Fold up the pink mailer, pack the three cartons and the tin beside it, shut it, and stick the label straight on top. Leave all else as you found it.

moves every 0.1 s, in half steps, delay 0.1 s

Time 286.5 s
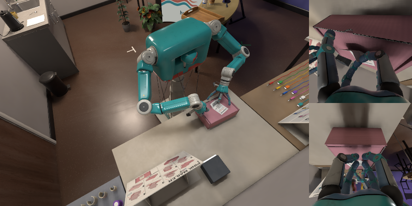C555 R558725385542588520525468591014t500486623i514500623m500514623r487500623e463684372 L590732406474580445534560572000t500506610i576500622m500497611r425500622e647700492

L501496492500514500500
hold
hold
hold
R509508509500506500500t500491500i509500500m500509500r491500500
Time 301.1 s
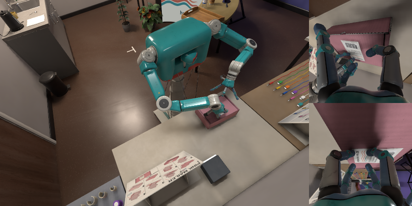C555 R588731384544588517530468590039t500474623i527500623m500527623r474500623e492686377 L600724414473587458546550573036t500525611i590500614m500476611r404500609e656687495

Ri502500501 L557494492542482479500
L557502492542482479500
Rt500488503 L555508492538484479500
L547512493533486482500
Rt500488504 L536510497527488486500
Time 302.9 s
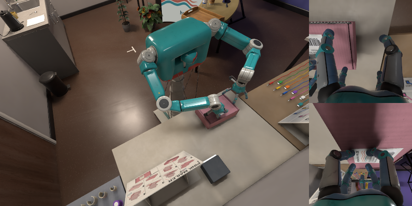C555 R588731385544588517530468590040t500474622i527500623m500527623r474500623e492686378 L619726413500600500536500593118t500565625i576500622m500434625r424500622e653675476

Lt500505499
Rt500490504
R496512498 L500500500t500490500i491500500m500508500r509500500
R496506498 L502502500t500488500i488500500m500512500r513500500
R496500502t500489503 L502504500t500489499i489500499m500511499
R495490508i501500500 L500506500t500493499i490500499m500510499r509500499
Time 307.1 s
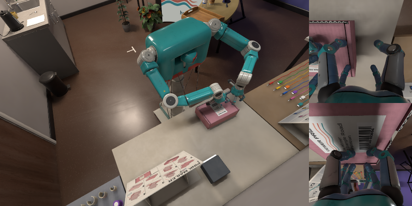C555 R596732405543588517530468590038t500475623i527500623m500527623r474500623e502688383 L619735412499600498536502593082t500548623i549500623m500453623r452500623e652680478

R513510465i501500501 Lm500494501
R513510465t500488504 Lm500493501
R513510465
R511510465
R511510465t500487503 Lm500492501
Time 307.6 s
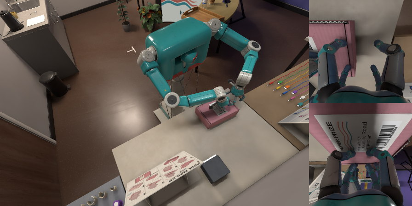C555 R600731397543588518530467590038t500476623i527500623m500527623r474500623e504686384 L619735412499600498536502593082t500548623i549500623m500453623r452500623e652680478

R508510469i501500500 Li500500499m500492500
R506512474
R502512478t500486502
R491510481 Lm500492500
R481510483t500485503
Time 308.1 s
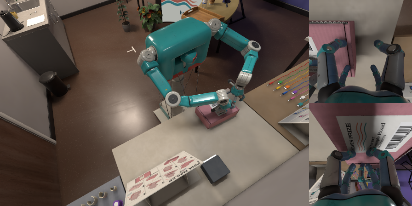C555 R601731392544588518530467590038t500475622i527500623m500527623r474500623e506685384 L619735412499600498536502593083t500548623i549500623m500452623r452500623e652680478

R473512484t500486503 Li500500501
R469512484
R469512482
R467512482 Lm500492501
R467512484
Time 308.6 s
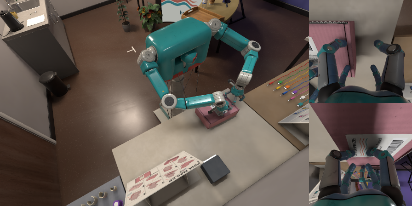C555 R595731389544588517529468590040t500474622i527500623m500527623r474500623e500686381 L619735412499600498536502593083t500548623i549500623m500452623r452500623e652680478

R467512484 Lm500491501
R469512484
R473512486t500488503
R479512488
R483506491
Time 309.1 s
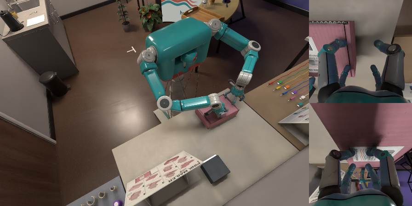C555 R589731386544588517530468590040t500474622i527500623m500527623r474500623e493687378 L619735412499600498536502593083t500548623i548500623m500452623r452500623e652680478

R484496493
R488492495i499500500
Rt500493502i499500500 Lm500490501
R500498498t500499501
Rt500502500
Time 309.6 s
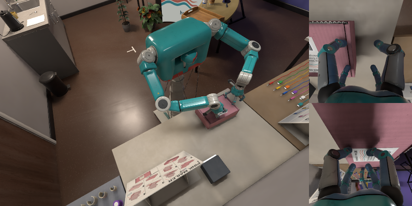C555 R586730385543588517530468590048t500465625i527500623m500527623r474500623e491686377 L619735412499600498536502593083t500548623i549500623m500452623r452500623e652680478

Rt500503500 Li501500500
R490488497500500502500t500504499 L498502502
R472466498500500504500t500505499 L498486502m500489501
R450450494497500508500t500505498 L500466502
R428448497495500510500 L503448508i499500500m500502500
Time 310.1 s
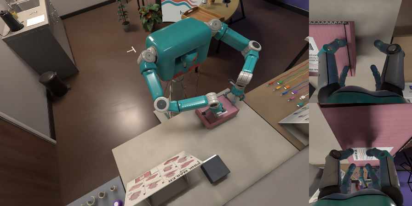C555 R582726384541590517531469590043t500470624i527500623m500527623r474500623e489685376 L619733412499600499536501593091t500548623i549500623m500443624r452500623e652679478

R410452500495500512500 L511444521m500508499
R400462503495500514500 L520442533
R395470505495500514500 L531448544m500505499
R393476504495498514500 L540458555e534464555
R393482504495498516500 L546470557e532470562
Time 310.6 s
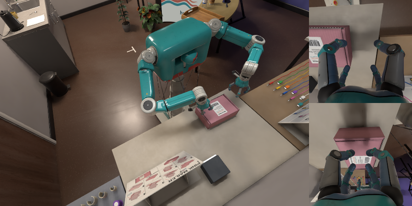C555 R556716384531594512535477591040t500473623i527500623m500527623r474500623e471678370 L625719420500600500536500593085t500548623i548500623m500450623r452500623e658672483

R397488505493500516500 L546482553m500501500
R407494505495500512500 L539492543
R421498504497500510500 L530496530
R446498502 L519498519
R478498500 L509498509
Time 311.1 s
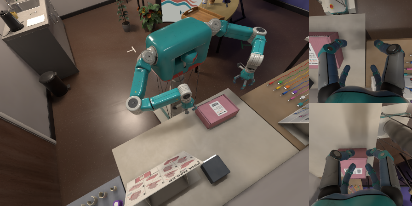C555 R531714384520598507537486592040t500473623i527500623m500527623r474500623e451672370 L635716432500600500536500593084t500549623i548500623m500451623r452500623e664667498

R496498502
hold
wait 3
L498496502
hold
L498496502
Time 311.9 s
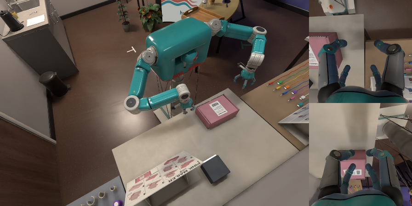C555 R529714384520598507536486592040t500473623i527500623m500527623r474500623e448671370 L636716432500600500536500593084t500549623i548500623m500451623r452500623e664666499

hold
hold
hold
hold
hold
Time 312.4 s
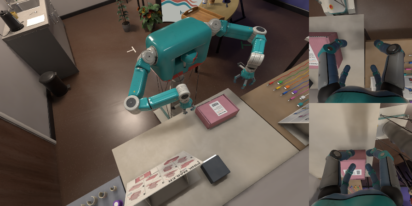C555 R529714384520598507536486592040t500473623i527500623m500527623r474500623e448671370 L636716432500600500536500593084t500549623i548500623m500451623r452500623e664666499

hold
hold
hold
hold
hold
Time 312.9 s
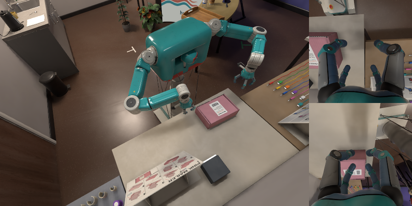C555 R529714384520598507536486592040t500473623i527500623m500527623r474500623e448671370 L636716432500600500536500593084t500549623i548500623m500451623r452500623e664666499

done
